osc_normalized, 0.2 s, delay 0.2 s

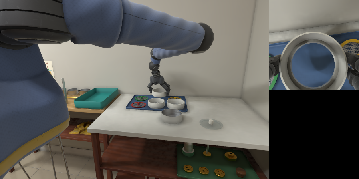R 1036 -186 71, 49 0 -87, 0 -100 0, 113, tips 0 -70 177, 15 66 178, -15 66 178. Base. Camera -153 -566 461, 86 44 -28, 44 -90 -4

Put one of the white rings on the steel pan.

[-0.227, -0.131, 0.069, 0.006, -0.005, -0.023, -0.29, 0.000, 0.000, 0.000, 0.000, 0.000, 0.000, 0.000, 0.000, 0.000, 0.000, 0.000, 0.000]
